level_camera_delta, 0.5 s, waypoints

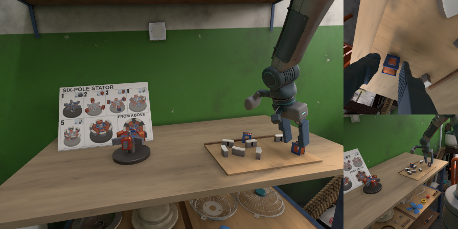R 409 279 603, 32 94 14, -39 -1 92, 39. Base. Camera 344, -1 27 96, 100 5 0

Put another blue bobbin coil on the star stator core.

R508528503 B500500500
